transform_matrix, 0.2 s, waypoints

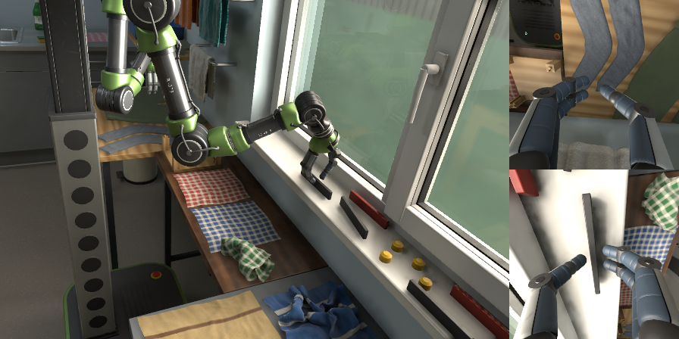R 536 -382 238, 0 0 -100, -100 1 0, 23, tips 0 -20 144, 12 21 146, -12 21 146. L 217 469 243, 0 0 -100, 0 100 0, 16, tips 0 18 146, 12 -15 146, -12 -15 146. Base. Camera -142 -1237 822, 42 77 -48, 90 -42 10
right matrix: -0.010 -1.000 -0.002 0.536 -1.000 0.010 -0.001 -0.382 0.001 0.002 -1.000 0.238; gripper: 0.023; thumb: 0.000 -0.020 0.144; index: 0.012 0.021 0.146; middle: -0.012 0.021 0.146
left matrix: -1.000 0.002 -0.001 0.217 0.002 1.000 0.000 0.469 0.001 0.000 -1.000 0.243; gripper: 0.016; thumb: 0.000 0.018 0.146; index: 0.012 -0.015 0.146; middle: -0.012 -0.015 0.146
base: 0.000 0.000 0.000

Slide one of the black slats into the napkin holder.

right matrix: -0.009 -1.000 -0.001 0.535 -1.000 0.009 -0.002 -0.382 0.002 0.001 -1.000 0.226; gripper: 0.013; thumb: 0.000 -0.013 0.142; index: 0.012 0.014 0.145; middle: -0.012 0.014 0.145
left matrix: -1.000 0.002 -0.001 0.217 0.002 1.000 0.001 0.469 0.001 0.001 -1.000 0.243; thumb: 0.000 0.017 0.145; index: 0.012 -0.016 0.147; middle: -0.012 -0.016 0.147
